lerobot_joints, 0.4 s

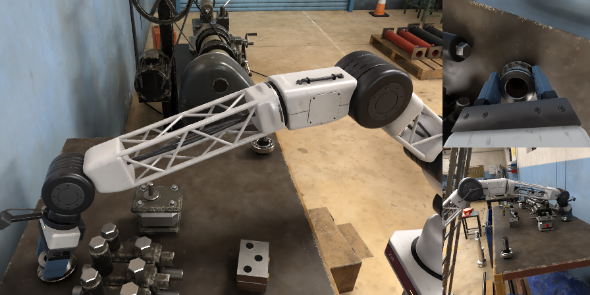R joints -12 39 6 60 8 52 161, 1166 255 1101, 36 19 -91, 46 -89 0, 57. Camera 863 794 1737, -7 -82 -57, -100 8 1
{"j1.pos": -11.5, "j2.pos": 38.7, "j3.pos": 6.2, "j4.pos": 60.4, "j5.pos": 8.2, "j6.pos": 51.7, "j7.pos": 160.6, "grip.pos": 61}

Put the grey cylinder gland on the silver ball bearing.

{"j1.pos": -11.5, "j2.pos": 38.4, "j3.pos": 4.0, "j4.pos": 57.4, "j5.pos": 7.6, "j6.pos": 57.3, "j7.pos": 161.8, "grip.pos": 40}
